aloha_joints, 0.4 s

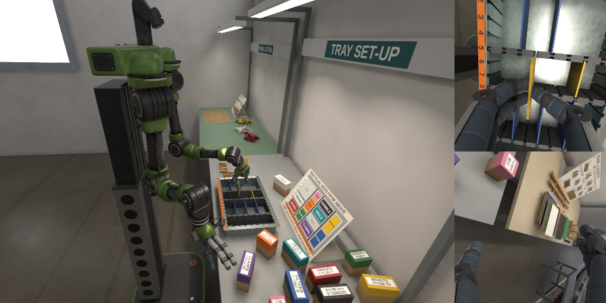R joints 56 -15 132 0 -106 1, 299 -546 1135, 42 -65 -63, 35 -53 77, 126, tips 0 -75 146, 12 74 147, -12 74 147. L joints -27 -1 100 -22 -71 -152, 463 79 996, -10 12 -99, 99 3 -10, 0, tips 0 7 144, 12 -7 146, -12 -6 146. Torso joints 842. Base. Camera 257 -1029 1791, 10 89 -45, 99 -10 2
[-0.473, -0.020, 1.746, -0.386, -1.246, -2.655, 0.00, 0.000, 0.007, 0.144, 0.012, -0.007, 0.146, -0.012, -0.006, 0.146, 0.976, -0.260, 2.296, -0.002, -1.848, 0.014, 1.00, 0.000, -0.075, 0.146, 0.012, 0.074, 0.147, -0.012, 0.074, 0.147, 0.842, 0.000, 0.000, 0.000]

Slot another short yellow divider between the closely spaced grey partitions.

[-0.467, -0.026, 1.714, -0.365, -1.201, -2.683, 0.00, 0.000, -0.015, 0.132, 0.012, 0.012, 0.136, -0.012, 0.014, 0.135, 0.976, -0.260, 2.296, -0.002, -1.848, 0.014, 1.00, 0.000, -0.075, 0.146, 0.012, 0.074, 0.147, -0.012, 0.074, 0.147, 0.842, 0.000, 0.000, 0.000]
